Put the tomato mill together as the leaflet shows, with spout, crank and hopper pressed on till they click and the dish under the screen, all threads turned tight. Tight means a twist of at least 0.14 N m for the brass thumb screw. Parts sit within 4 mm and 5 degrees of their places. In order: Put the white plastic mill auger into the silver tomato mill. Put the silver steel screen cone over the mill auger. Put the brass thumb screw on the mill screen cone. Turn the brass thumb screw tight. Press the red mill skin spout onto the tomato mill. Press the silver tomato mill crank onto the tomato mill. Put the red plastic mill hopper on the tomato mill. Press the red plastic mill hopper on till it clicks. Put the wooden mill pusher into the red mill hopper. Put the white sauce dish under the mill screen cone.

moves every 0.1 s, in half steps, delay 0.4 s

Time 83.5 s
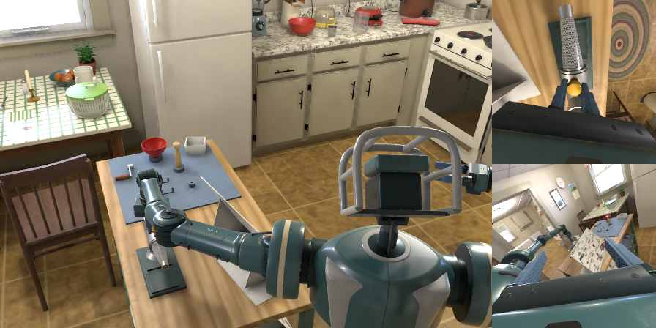C533 R626680520410508542542529586110e683743465 L420769560500600500400500502024e449704492

L504498501502610500500
L504498501502610502500
L505498503502610502500
L503498503502608500500
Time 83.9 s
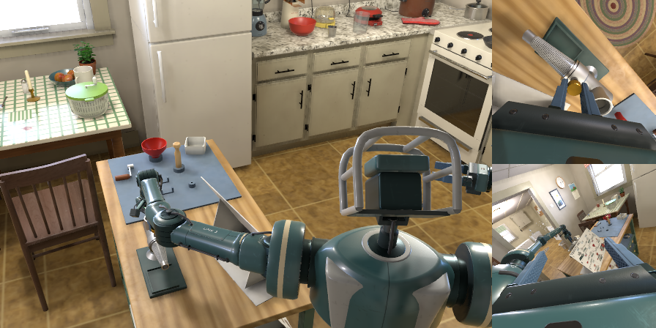C533 R626680520410508542542529586110e683743465 L421769560501600500438501578024e449705492

L503498503502608500500
L503498503504610499500
L503498505504608499500
L503498505504608499500
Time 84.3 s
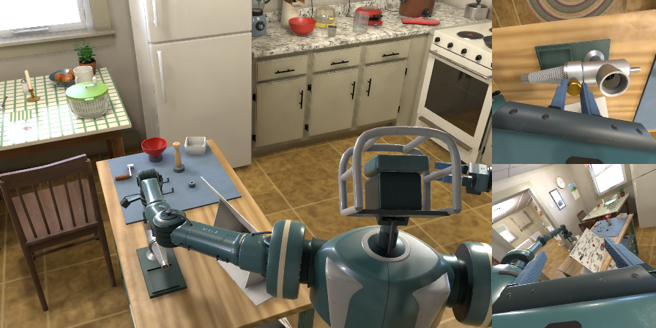C533 R626680520410508542542529586110e683743465 L421769560501600499505501600024e449705491

L503498505504610499500
L506498507504608499500e499492496
L506498507504608499500
L506498507504608499500
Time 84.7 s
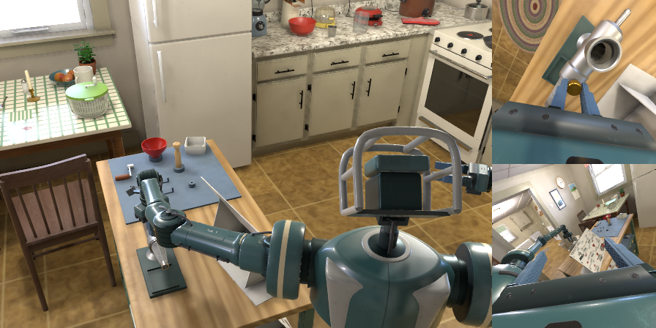C533 R626680520410508542542528586110e683743465 L421769560501600499576500565024e449705491

L506498507504610499500
L508498507503610497500
L508498507502610498500
L508498507502610500500
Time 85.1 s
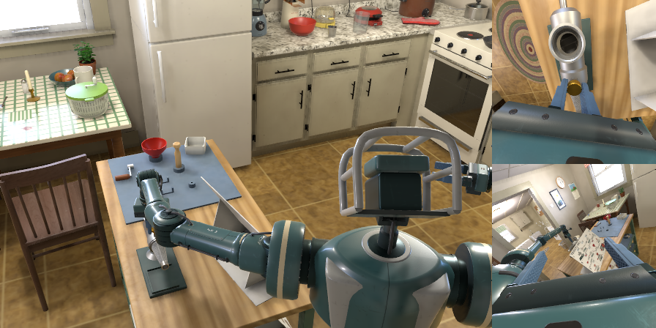C533 R626680520410508542542528586110e683743465 L420769560500600499599500490024e449704491

L510498506502610500500
L510498506502608500500
L510498506502608498500
L509498504502610498500
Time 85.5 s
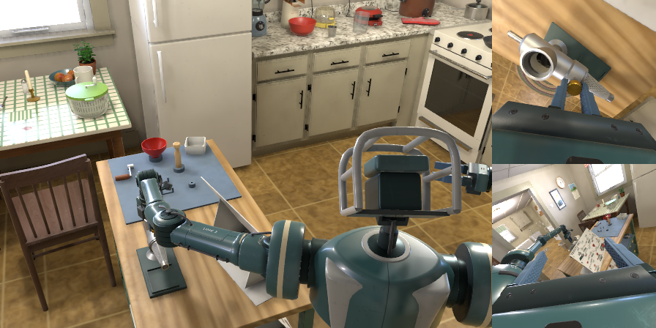C533 R626680520410508542542528586110e683743465 L420769560500600500560500420024e449704491

L511498504502610498500
L511498504502610498500
L511498502502602498500
L509498502502564498500
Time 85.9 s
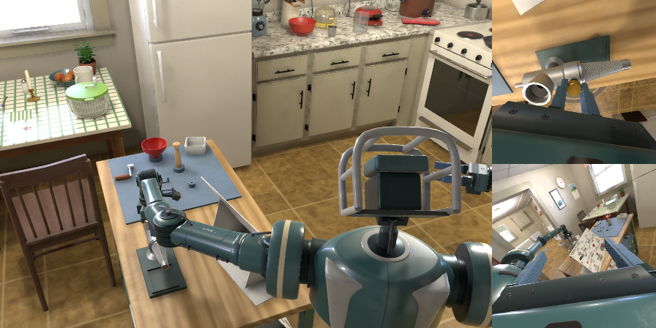C533 R626680520410508542543528586110e684743465 L420769560500600500484500401024e449705492

L509498502502524498500
hold
hold
L509498502502500498512
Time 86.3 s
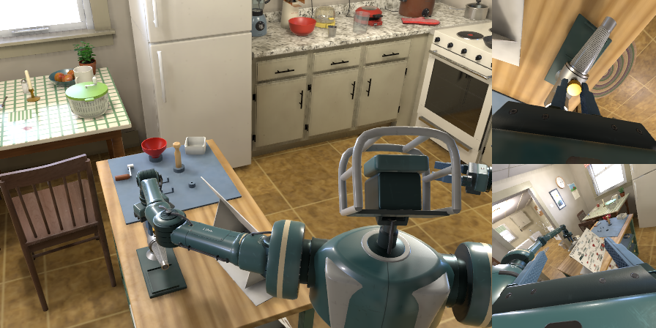C533 R626680520410508542543529586110e684743465 L420769560500600500421500439024e449705492

hold
hold
hold
L500500498500476498500
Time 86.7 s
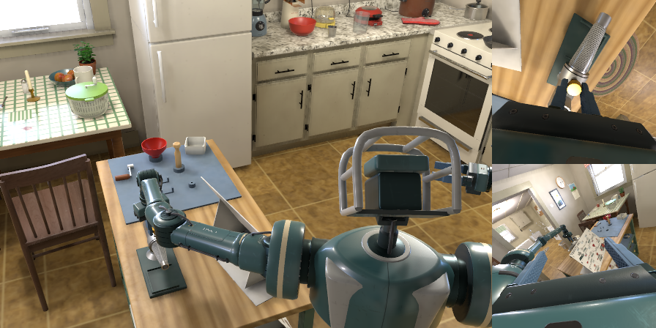C533 R626680520410508542543529586110e684743465 L420769560500600500418500442025e449705492

L500500498500434498500
L500500500498404500500
L500500500498394500500
L500500500500392498500e498490500
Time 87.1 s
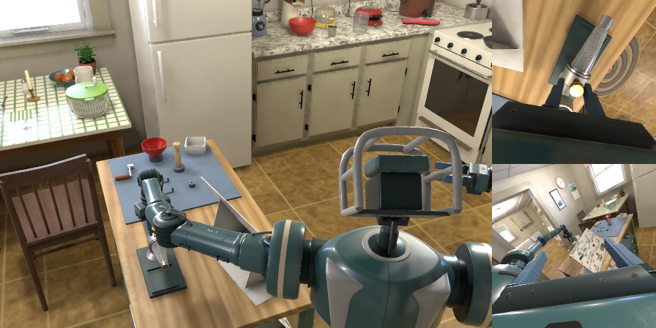C533 R626680520410508542542529586110e684743465 L421769561501600501419501441036e449705491

L500500500500394498500
L500498500500392500500
L500500500498392500500
L500500500498392498500
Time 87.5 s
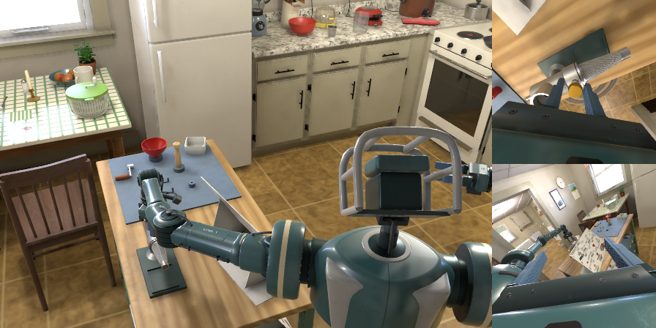C533 R626680520410508542542529586110e684743465 L421769560501600500478500402036e449705491

L500500500500392498500
L500500500500392500500
L500500500500394500500
L500500500500394498500
